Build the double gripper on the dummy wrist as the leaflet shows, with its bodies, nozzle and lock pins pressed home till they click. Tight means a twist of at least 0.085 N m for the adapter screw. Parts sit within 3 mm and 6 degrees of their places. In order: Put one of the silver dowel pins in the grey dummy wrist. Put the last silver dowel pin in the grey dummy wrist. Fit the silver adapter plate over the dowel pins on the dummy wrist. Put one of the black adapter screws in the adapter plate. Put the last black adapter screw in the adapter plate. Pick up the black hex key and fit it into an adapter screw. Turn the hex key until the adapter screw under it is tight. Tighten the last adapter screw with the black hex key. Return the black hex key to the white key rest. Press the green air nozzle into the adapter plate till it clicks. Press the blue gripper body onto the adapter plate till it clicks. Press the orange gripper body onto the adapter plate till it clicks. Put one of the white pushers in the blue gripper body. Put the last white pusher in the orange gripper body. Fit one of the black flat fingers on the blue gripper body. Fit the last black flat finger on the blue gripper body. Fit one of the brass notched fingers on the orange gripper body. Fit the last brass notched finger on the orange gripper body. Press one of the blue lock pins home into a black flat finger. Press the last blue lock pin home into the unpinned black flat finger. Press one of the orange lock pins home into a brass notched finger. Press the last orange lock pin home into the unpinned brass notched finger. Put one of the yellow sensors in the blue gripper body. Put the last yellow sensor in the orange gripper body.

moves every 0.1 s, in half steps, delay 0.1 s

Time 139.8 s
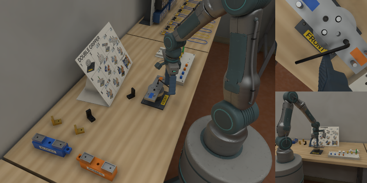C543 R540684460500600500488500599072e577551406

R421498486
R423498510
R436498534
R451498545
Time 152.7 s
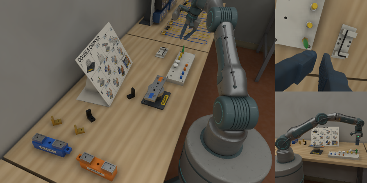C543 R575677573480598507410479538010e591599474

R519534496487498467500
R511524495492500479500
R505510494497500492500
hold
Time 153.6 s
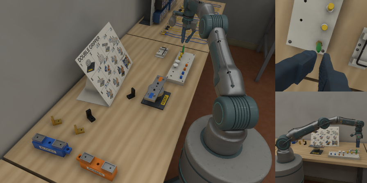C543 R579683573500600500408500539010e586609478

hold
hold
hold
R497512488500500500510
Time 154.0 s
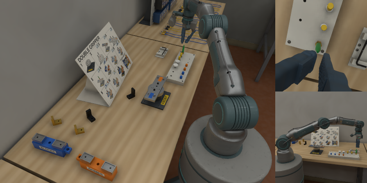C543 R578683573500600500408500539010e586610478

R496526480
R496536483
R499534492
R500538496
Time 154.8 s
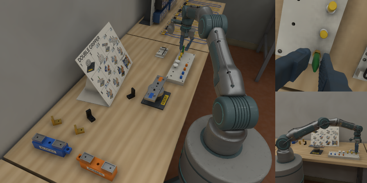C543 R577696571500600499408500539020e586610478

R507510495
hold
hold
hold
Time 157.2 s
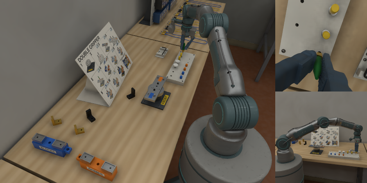C543 R578690569500600500408500538010e586604476

R472418441
R465424424
R460434416
R457444411
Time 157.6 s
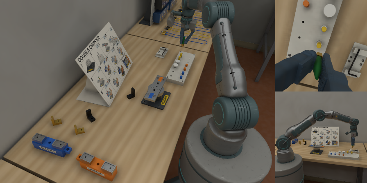C543 R573676559500600500408500538010e584589467

R455450409
R455458405
R455464403
R453468403
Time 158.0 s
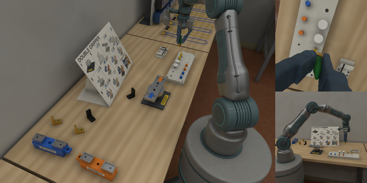C543 R564666541500600500408500538010e581573451

R451472403
R452476401
R452480401
R452484401
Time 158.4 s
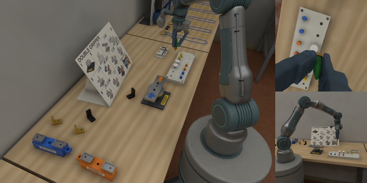C543 R554661521500600500408500538010e579562435

R452490401
R452494401
R450500401500502502500
R452506399
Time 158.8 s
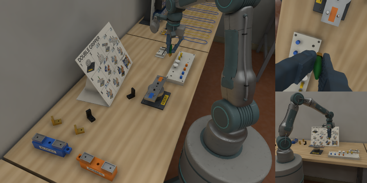C543 R544659500501600500408501538010e578555420

R452514401
R453524405
R455538409
R461554424
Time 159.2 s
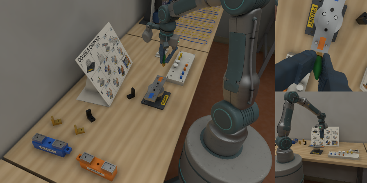C543 R533663478500600501408500539010e577551408

R472566441
R483566464
R494552483
R500528496
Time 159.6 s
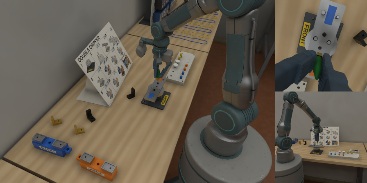C543 R528675468501600500408500539010e574552409

hold
R502498498500500500500
hold
hold
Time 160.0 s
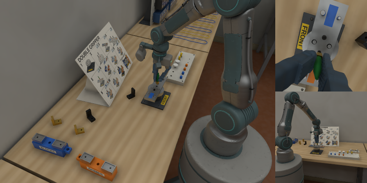C543 R528679467500600500408500539010e573553411

hold
hold
R500498500
hold
hold
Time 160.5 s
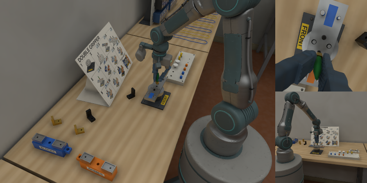C543 R528679467500600500408500539010e572553411

hold
R502506498
R502512498
R502512498
R500508498
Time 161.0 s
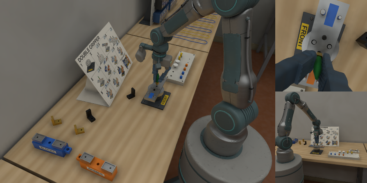C543 R528681467500600500408500539010e572553412

R500506498
R500504498
R502502498
hold
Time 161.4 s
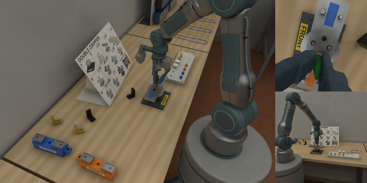C543 R528683467500600499408500539010e571554413

hold
R502506498
R502512498
R502514498
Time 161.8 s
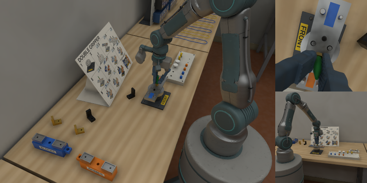C543 R528683467500600500408500539010e571554413

R502514498
R502518498
R502518498
hold
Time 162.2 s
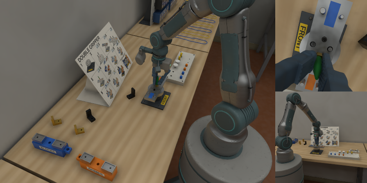C543 R528685467500600500408500539010e570554414

hold
R502504498
R502494498
R502492498
hold
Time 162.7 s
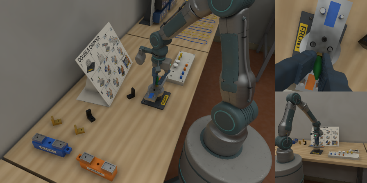C543 R528685467500600499408501539010e570554414

hold
R502492498500500500510
hold
hold
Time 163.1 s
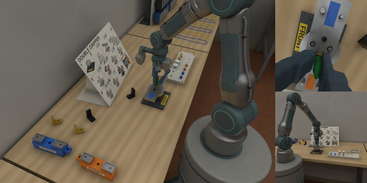C543 R528684468500600499408500539019e570554414

hold
R500498498
R498498500
hold
hold
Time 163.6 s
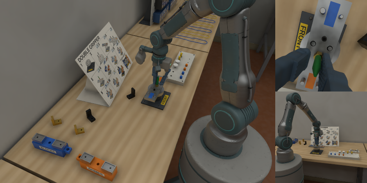C543 R527684468500600499408500539020e570554414

R500498498
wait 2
R500490498500500500535
R500480498
R502476498
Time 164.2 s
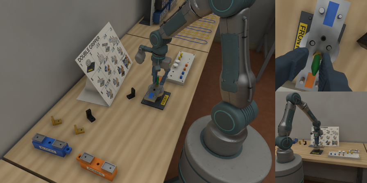C543 R527682468500600499408500539044e571554413

R502476498
R500476498
R500472498
R500462498
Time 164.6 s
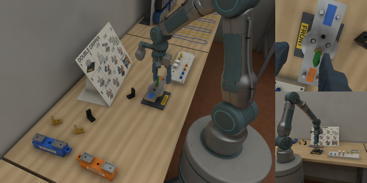C543 R527678468500600499408500539055e572553411

R498450496
R487428487500494500500
R472416475500488500500
R448424457500478500500
